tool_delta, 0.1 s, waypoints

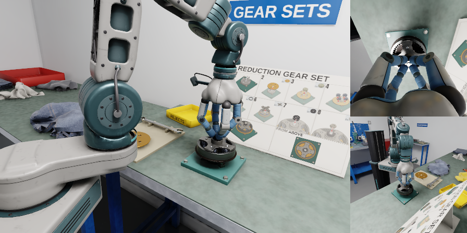R 135 263 574, 1 100 0, 100 -1 8, 13, tips 0 -16 156, 16 0 156, 0 16 157, -15 0 156. Base. Camera 371, 1 36 93, 100 -4 0

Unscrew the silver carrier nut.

R500499500500500396487t500512494i483500490m500479488r517500491 B500500500
